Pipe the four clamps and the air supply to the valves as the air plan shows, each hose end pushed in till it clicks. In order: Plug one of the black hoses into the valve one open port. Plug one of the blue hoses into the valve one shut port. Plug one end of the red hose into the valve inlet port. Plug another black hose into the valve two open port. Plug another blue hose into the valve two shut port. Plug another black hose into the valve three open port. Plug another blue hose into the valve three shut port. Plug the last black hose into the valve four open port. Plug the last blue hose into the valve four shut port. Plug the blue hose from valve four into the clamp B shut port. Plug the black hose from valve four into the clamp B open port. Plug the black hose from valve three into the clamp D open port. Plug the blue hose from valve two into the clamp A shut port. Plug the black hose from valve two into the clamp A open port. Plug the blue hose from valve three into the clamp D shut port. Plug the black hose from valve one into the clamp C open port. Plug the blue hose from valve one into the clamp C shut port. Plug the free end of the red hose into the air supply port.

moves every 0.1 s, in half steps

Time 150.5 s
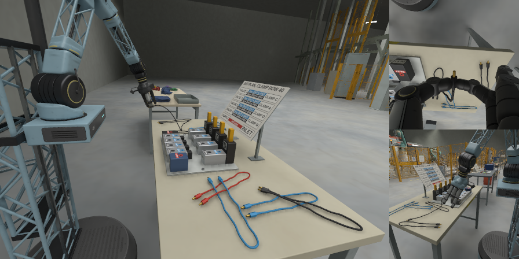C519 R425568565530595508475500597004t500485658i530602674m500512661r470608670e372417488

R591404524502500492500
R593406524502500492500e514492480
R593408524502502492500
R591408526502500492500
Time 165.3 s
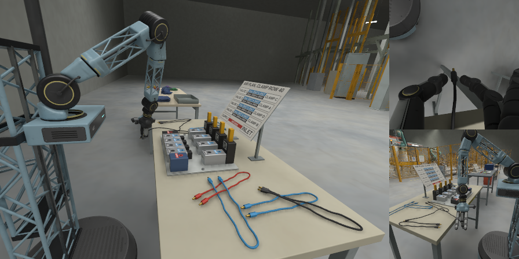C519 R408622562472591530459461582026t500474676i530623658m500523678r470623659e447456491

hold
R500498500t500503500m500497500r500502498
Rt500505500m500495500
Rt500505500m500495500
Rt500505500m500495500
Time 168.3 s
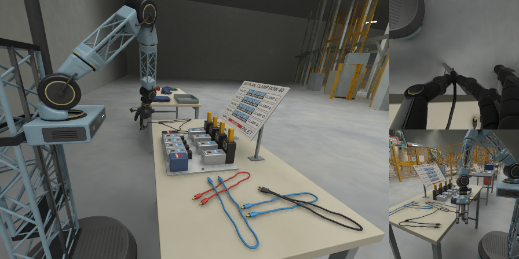C519 R408602562477594526458467584006t500485675i530595676m500513677r470595676e431438486

R528380507490500492500
R536376511490500492500
R544372515490500492500
R552372515492498494500
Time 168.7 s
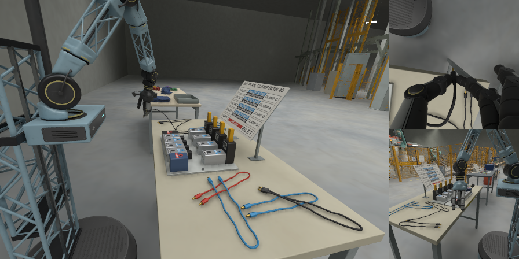C519 R414579563482596520456474586006t500485675i530595676m500513677r470594676e415422475

R556374515492498494500
R558374515494500496500
R556374517494502496500
R556374515494502498500
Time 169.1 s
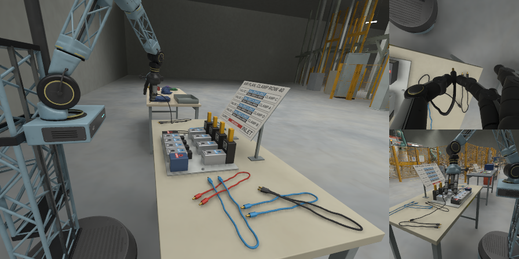C519 R427548567486598515455480587006t500485675i530595676m500513677r470594676e406416466

R552380513492506500500
R542388509490516502500
R530398503488532504500
R514410498482548506500
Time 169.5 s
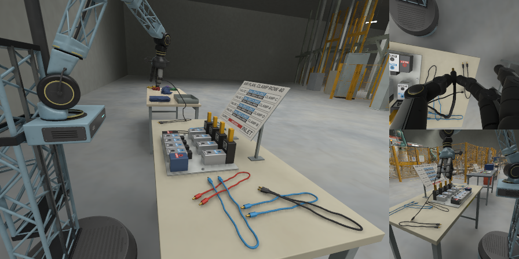C519 R436524568486598511467485593006t500485675i530595676m500513677r470594676e402413463

R502424492478562507500
R490440488474570507500
R482450482472574507500
R480454482472576505500
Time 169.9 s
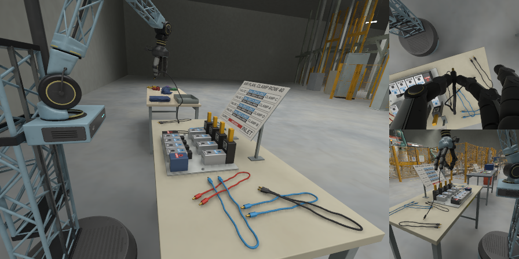C519 R435511566484599502510499600006t500485675i530595676m500513677r470594676e397412464

R480456482472574503500
R478460481472574501500
R479464478472576499500
R479468472472576497500
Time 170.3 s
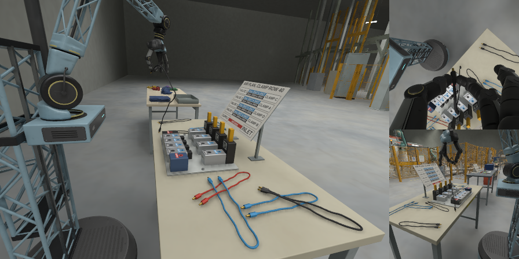C519 R430502561481598492562518577006t500485675i530595676m500513677r470594676e393411465

R481474466470576495500
R483482460468578493500
R487490454468580491500
R489498448468580489500
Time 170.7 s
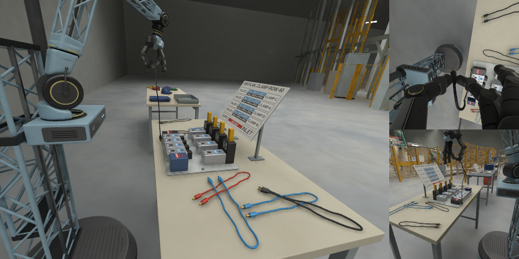C519 R425497552478596482595525516006t500485675i530595676m500513677r470594676e389410464

R489502442466580487500
R489504442466578485500
R491506440466578485500
R492508436464578483500
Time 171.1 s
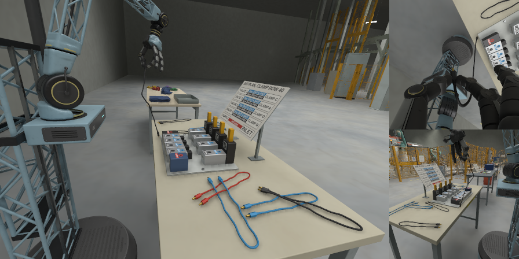C519 R423497541475593474591514462006t500485675i530595676m500513677r470594676e385408460

R496514428466572483500
R502522422472560487500
R512530410480546492500
R524540397486532498500
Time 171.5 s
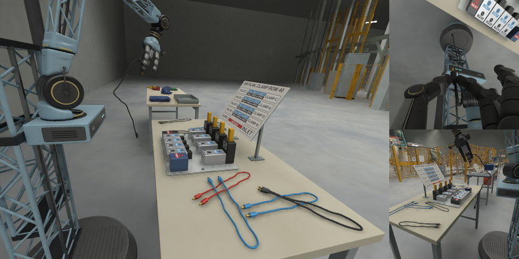C519 R423502522469589467558491419006t500485675i530595676m500513677r470594676e382407454

R530550395492520500500
R534562399
R534574411
R534586431500498500500
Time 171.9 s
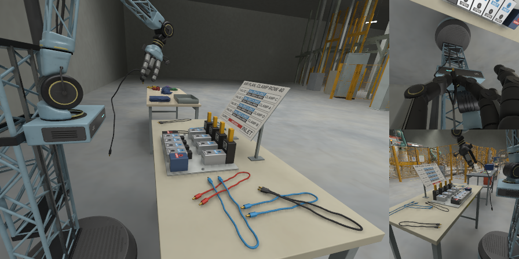C519 R430515501465588468550489414006t500485675i530595676m500513677r470594676e381406449

R535600453
R535610475
R540614495
R554610509t500529484m500453468
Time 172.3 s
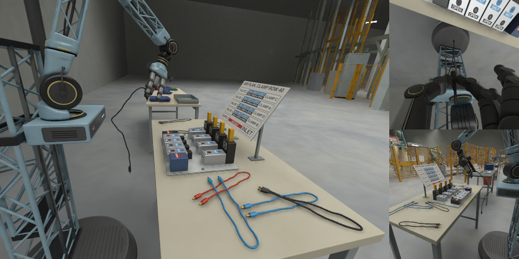C519 R437535494464588467551489414006t500485675i530595676m500513677r470594676e392409456

R568602516
R581592522
R585582526
R581572524
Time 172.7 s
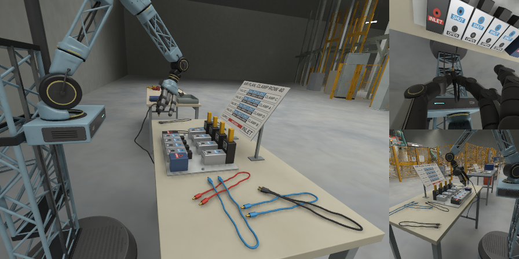C519 R452557498464587467551488415006t500485675i530595676m500513677r470594676e412419470

R566564518
R548560513
R530556509
R514554506
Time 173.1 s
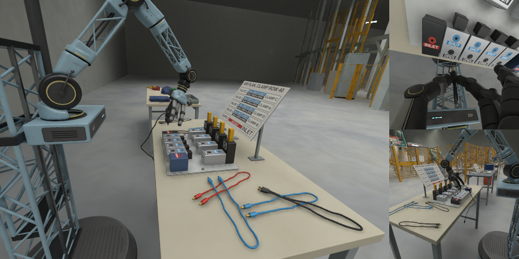C519 R465571501464587467551488415006t500485675i530595676m500513677r470594676e424429478

R504548504
R500538502
R500528502
R500520500
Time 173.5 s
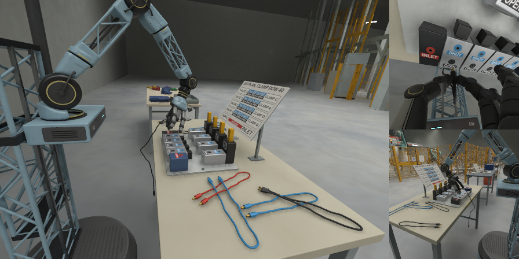C519 R466580502465588467551488415006t500484675i530595676m500513677r470594676e428433481

R500512500
R500504500
hold
hold
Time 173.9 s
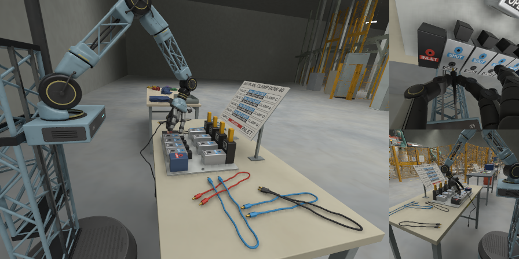C519 R466582502465588467551488415006t500484675i530595676m500513677r470594676e428434482

hold
hold
hold
hold
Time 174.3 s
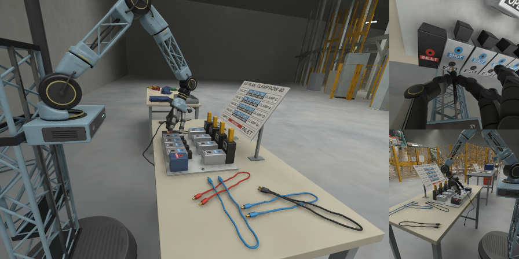C519 R466582502465588467551488415006t500484675i530595676m500513677r470594676e428433482

hold
hold
hold
hold
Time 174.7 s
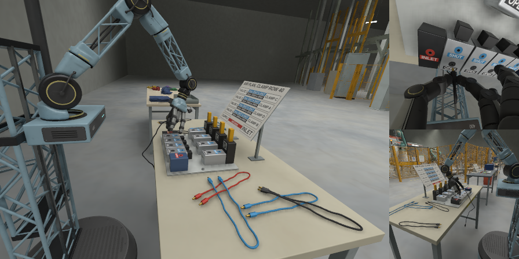C519 R466582502465588467551488415006t500484675i530595676m500513677r470594676e428433482

hold
hold
hold
hold
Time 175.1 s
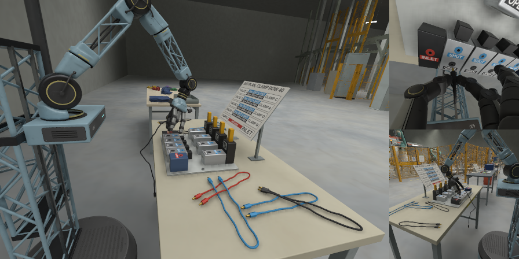C519 R466582502465588467551488415006t500484675i530595676m500513677r470594676e428433482

hold
hold
hold
hold
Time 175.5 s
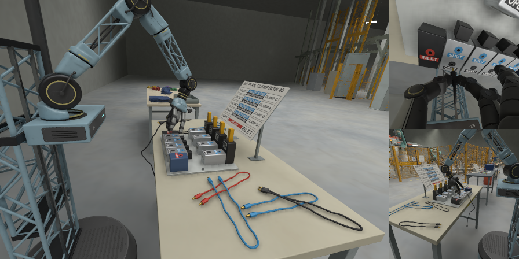C519 R466582502465588467551488415006t500484675i530595676m500513677r470594676e428433482

hold
hold
R500508500498500502500
R502514502498502504500
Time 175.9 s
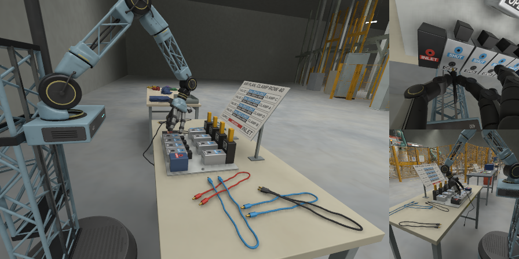C519 R466583502465588467551488415006t500484675i530595676m500513677r470594676e429434482

R504518504498502504500
R504516502498500504500
R498512498
R496508496
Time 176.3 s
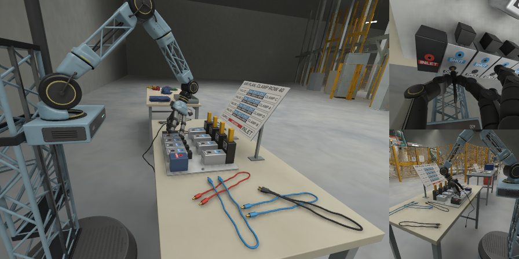C519 R466586502462586466551488415006t500484675i530595676m500513677r470594676e432437484

R494506494
R494504496
R496504498
R496504498
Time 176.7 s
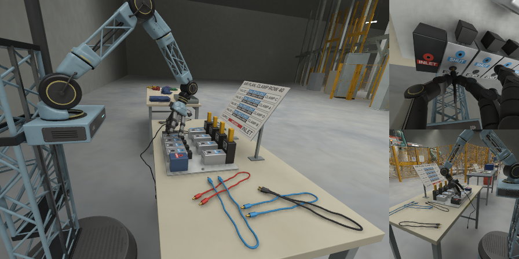C519 R465587502463586466551489415006t500485675i530595676m500513677r470594676e432437484

R498506498
R500508500
R502510500
R502512500
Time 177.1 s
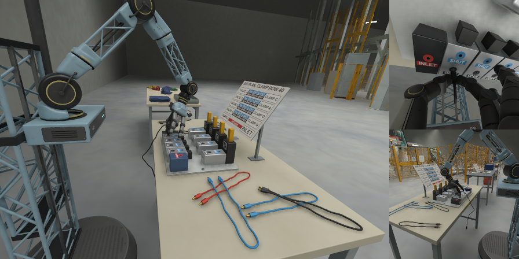C519 R465588502463586466551489415006t500485674i530595676m500513677r470594676e432438485

hold
hold
hold
hold
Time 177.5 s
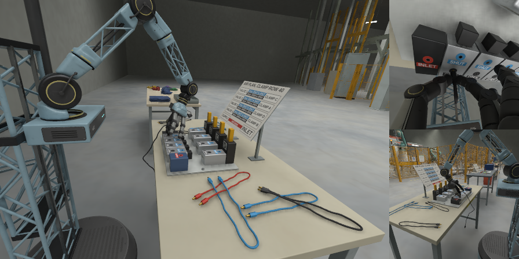C519 R465589502463586466551489415006t500485674i530595676m500513677r470594676e432438485

hold
hold
hold
hold
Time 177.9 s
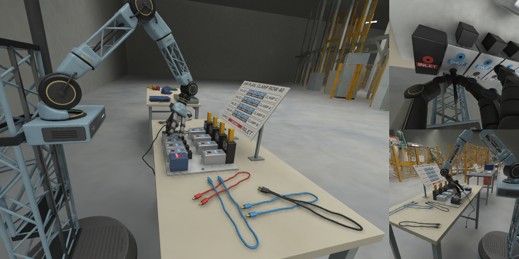C519 R465589502463586466551489415006t500485674i530595676m500513677r470594676e432438485

Rt500528485m500452467
hold
hold
R498512498
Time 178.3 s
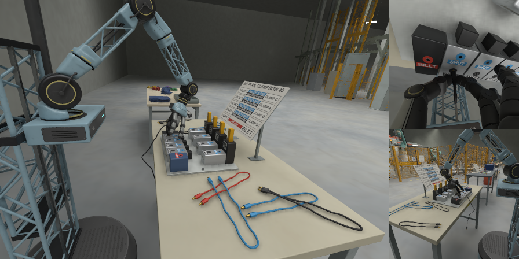C519 R465589502463586466551489415006t500485674i530595676m500513677r470594676e432438485

R498518498
R498520498
R498522498t500530484m500454470
R498518498
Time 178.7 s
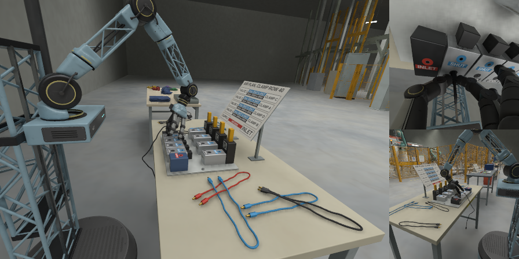C519 R465591502462586466551488415005t500485674i530595676m500514677r470594676e433439486

R498520498
hold
hold
hold
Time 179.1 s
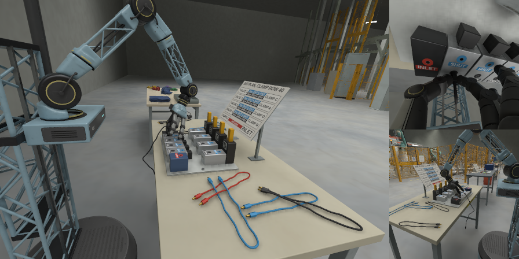C519 R465591502463586466551488415005t500486674i530595676m500514677r470594676e433439486

R498510496
R498504496
R498500496
R498496496
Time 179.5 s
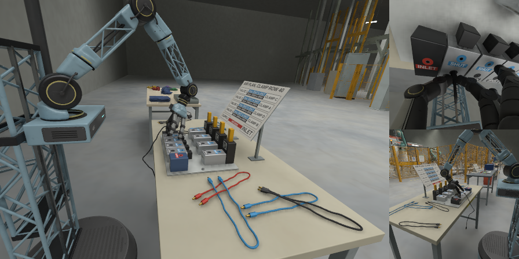C519 R465590502463586466551488415005t500485674i530595676m500514677r470594676e433439486

hold
R500498498
hold
hold
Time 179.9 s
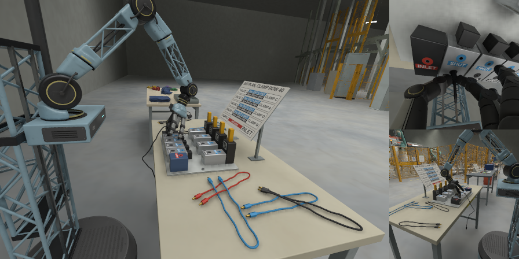C519 R465590502463586466551489415006t500485674i530595676m500514678r470594676e433439485

hold
hold
hold
hold
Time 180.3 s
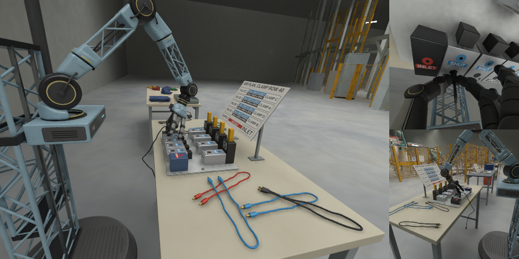C519 R465590502463586466551489415006t500485674i530595676m500514678r470594676e433439485

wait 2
Rt500523489m500463479
Rt500508497m500486495
Rt500499500m500499500
Rm500500499
Rt500500499m500500499
Rt500500499m500500499
Rt500498500m500502500
Rt500493500i500510495m500508500r500510495
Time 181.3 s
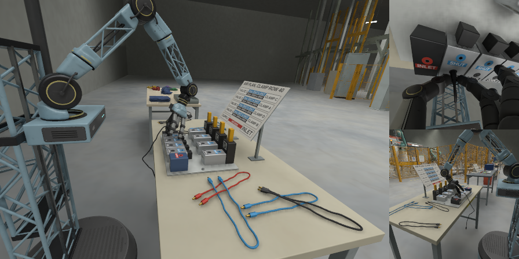C519 R465590501462586466551488415012t500481675i530595676m500516678r470594676e433439485

Rt500491501i500517491m500508500r500520489
Rt500493501i500517490m500505500r500520488
Rt500498501i500516489r500518488
Ri500513490r500512491
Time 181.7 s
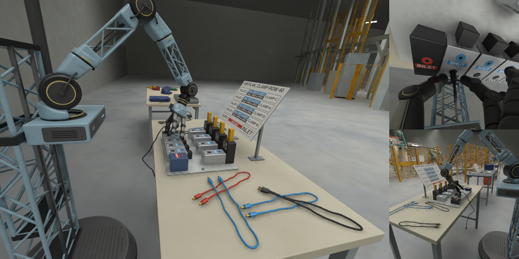C519 R465590501462586466551488415026t500474676i530613666m500523678r470616664e433439485

R500498500r500508494
R502490502i500506495r500504496
R504478504i500504497
R510460506
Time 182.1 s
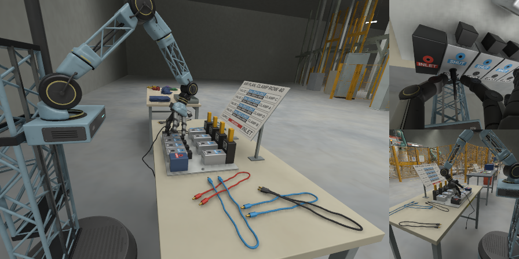C519 R466588502463586466551488415025t500475676i530623658m500523678r470623658e432438485

R514446512r500501499
R519428526
R521416542
R517408556
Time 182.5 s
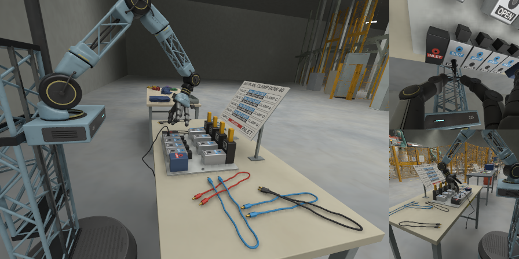C519 R469575506463586466551489415025t500475676i530625657m500523678r470624657e427433482

R512404566
R504408570
R498416568
R497436554
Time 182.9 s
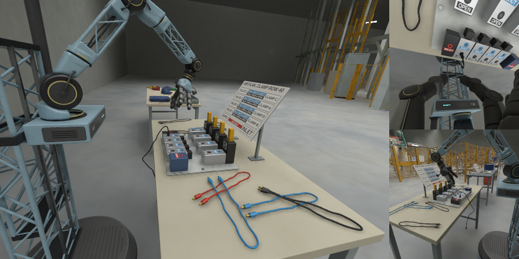C519 R470553522463587466551488415025t500475676i530625657m500523678r470624657e422430483

R497458536
R498482518
hold
R500500500
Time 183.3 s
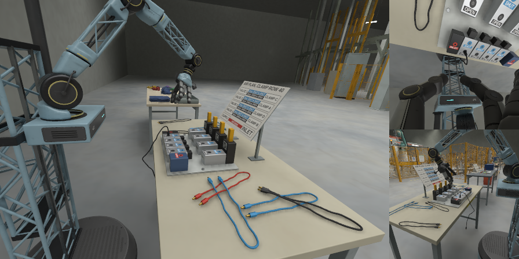C519 R470547527463586466551488415025t500475676i530625657m500523678r470624657e421430484

hold
Rt500499500m500501500
Rt500490503m500510503
Rt500468507m500531506
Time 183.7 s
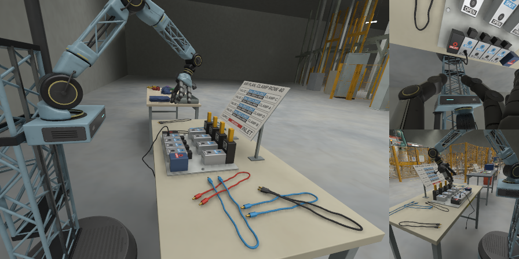C519 R470547527462586466551489415037t500470678i530625657m500529680r470624657e421430484

Rt500448504m500549503
Rt500444497m500552497
Rm500538494
Rt500478494
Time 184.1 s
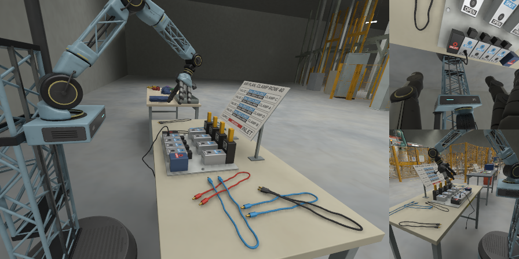C519 R470547526462586466551489415150t500413678i530625657m500587679r470624657e421430484

hold
Rt500496498
R502500496t500500499m500499500
R508498486502496500500t500504499m500495500
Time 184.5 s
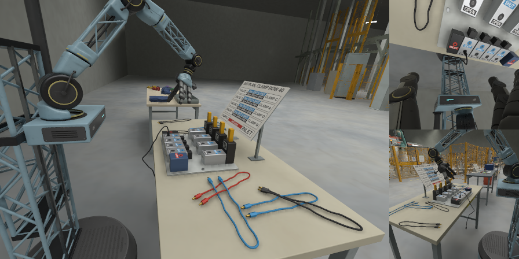C519 R470548526462586466551489415152t500409677i530625657m500590678r470624657e421430484

R515498470506492500500t500507500m500492500
R527494447510488500500t500509499m500490499
R538492425514482498500t500510499m500490499
R550490403516476498500t500509499m500490499
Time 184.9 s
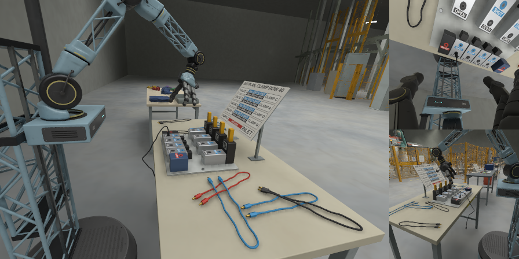C519 R476547516466589469559494419135t500419676i530625657m500577678r470624657e420426477

R557490391518474498500t500507500m500490500
R559490387518472496500t500506500m500490500
R559488385518472496500t500507500m500490500
R559488385518470496500t500507500m500489500
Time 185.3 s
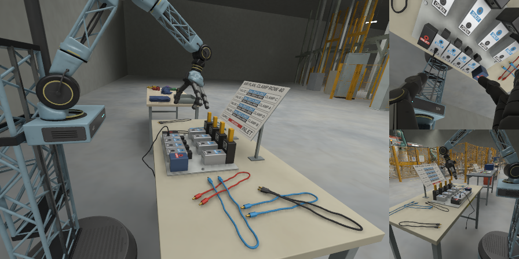C519 R490544489474594476576504435112t500429676i530625657m500563678r470624657e419421463

R561490385516470494500t500508499m500489500
R559490387514470492500t500508499m500489500
R557490387514470492500t500508500m500489500
R559492387514470494500t500509500m500489495
